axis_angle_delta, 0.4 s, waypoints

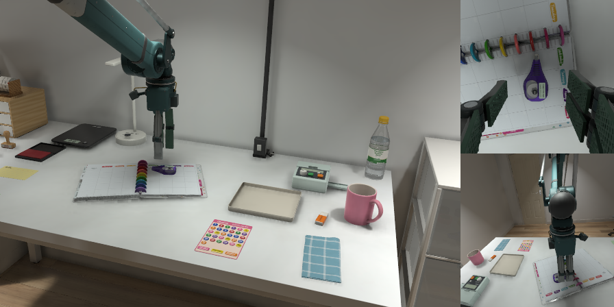R 792 776 100, 0 0 -100, 53 85 0, 85. Camera 320 -523 653, 45 81 -38, 88 -47 4

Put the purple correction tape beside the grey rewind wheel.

position: 1.6 -1.2 -2.8; gripper: 7.3
